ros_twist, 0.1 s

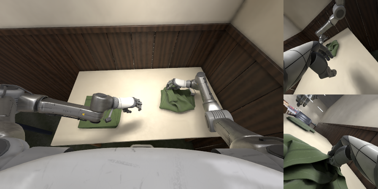R 645 -226 53, 15 55 -82, 21 79 57, 0, tips 17 41 135, 25 55 136, 7 56 136, -12 52 131. L 389 49 163, 8 -24 -97, -30 92 -25, 43, tips 14 -21 134, 25 -80 135, 6 -80 135, -11 -80 131. Base. Camera 125 0 762, 54 0 -84, 1 -100 0

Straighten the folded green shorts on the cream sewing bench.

right_twist: {linear: {x: 0.004, y: -0.003, z: 0.007}, angular: {x: -0.09, y: 0.01, z: -0.09}}
right_gripper: {position: 0.000}
right_thumb: {thumb_x: 0.000, thumb_y: 0.000, thumb_z: 0.000}
right_index: {index_x: 0.000, index_y: 0.000, index_z: 0.000}
right_middle: {middle_x: 0.000, middle_y: 0.000, middle_z: 0.000}
right_ring: {ring_x: 0.000, ring_y: 0.000, ring_z: 0.000}
left_twist: {linear: {x: 0.000, y: 0.000, z: 0.000}, angular: {x: 0.00, y: 0.00, z: 0.00}}
left_gripper: {position: 0.043}
left_thumb: {thumb_x: 0.000, thumb_y: 0.000, thumb_z: 0.000}
left_index: {index_x: 0.000, index_y: 0.000, index_z: 0.000}
left_middle: {middle_x: 0.000, middle_y: 0.000, middle_z: 0.000}
left_ring: {ring_x: 0.000, ring_y: 0.000, ring_z: 0.000}
cmd_vel: {linear: {x: 0.000, y: 0.000}, angular: {z: 0.00}}
